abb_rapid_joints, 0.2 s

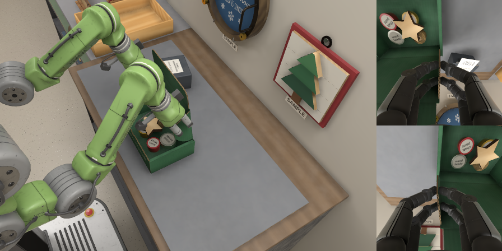R joints -14 -23 72 86 117 146 38, 501 -112 195, 41 2 -91, -8 100 -1, 0, tips 19 -9 146, 18 5 145, -18 8 146, -18 -6 146. L joints -13 -37 95 69 42 -128 -39, 504 120 195, 41 -3 -91, 9 100 1, 0, tips 18 7 146, 18 -7 146, -18 -7 146, -18 7 146. Torso joints 680. Base. Camera 225 -576 904, 33 51 -80, 86 -51 3
T_ROB_R: MoveAbsJ [-14.1,-22.6,72.4,86.0,116.8,145.6,38.4], vmax, fine, tool0;
T_ROB_R: g_MoveTo 0.0;
T_ROB_R: Set_thumb [18.9,-8.5,146.2];
T_ROB_R: Set_index [18.4,5.1,145.0];
T_ROB_R: Set_middle [-18.4,7.7,146.2];
T_ROB_R: Set_ring [-18.4,-6.1,145.6];
T_ROB_L: MoveAbsJ [-12.5,-37.1,94.7,68.8,42.0,-127.8,-38.9], vmax, fine, tool0;
T_ROB_L: g_MoveTo 0.0;
T_ROB_L: Set_thumb [18.4,6.9,146.4];
T_ROB_L: Set_index [18.4,-6.7,146.0];
T_ROB_L: Set_middle [-18.4,-6.8,145.7];
T_ROB_L: Set_ring [-18.4,7.1,146.3];
Set_torso [680.0];
Set_base [0.0,0.0,0.0];

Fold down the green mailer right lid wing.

T_ROB_R: MoveAbsJ [-19.5,-26.1,59.2,104.1,118.9,133.3,56.2], vmax, fine, tool0;
T_ROB_R: Set_thumb [18.7,3.7,140.4];
T_ROB_R: Set_index [18.4,-7.7,138.4];
T_ROB_R: Set_middle [-18.4,-8.1,138.0];
T_ROB_R: Set_ring [-18.4,8.3,138.6];
T_ROB_L: MoveAbsJ [-17.4,-46.7,86.5,85.9,28.3,-114.6,-36.7], vmax, fine, tool0;
T_ROB_L: Set_thumb [18.4,-3.8,141.4];
T_ROB_L: Set_index [18.4,8.5,138.5];
T_ROB_L: Set_middle [-18.4,7.9,138.3];
T_ROB_L: Set_ring [-18.4,-7.6,139.4];
Set_base [0.2,0.0,0.0];
